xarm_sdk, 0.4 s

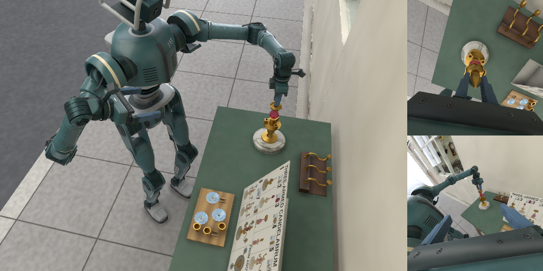R 369 -258 566, 17 91 -37, 98 -21 -6, 110. L 509 301 276, 0 0 -100, 66 -75 1, 25. Base. Camera 1006 -660 1254, -46 47 -76, 73 69 -2
right.set_servo_cartesian([368.9, -257.9, 565.7, -169.9, -68.2, 68.5])
right.set_gripper_position(850)
left.set_servo_cartesian([508.9, 301.1, 275.7, 179.7, 0.0, 41.4])
left.set_gripper_position(192)
base.move(0.0, 0.0, 0.0)

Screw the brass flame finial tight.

right.set_servo_cartesian([368.9, -258.3, 565.7, -169.9, -68.2, 68.5])
left.set_servo_cartesian([508.7, 301.4, 275.7, 179.6, -0.3, -10.1])
left.set_gripper_position(116)
base.move(-0.1, -0.2, 0.0)
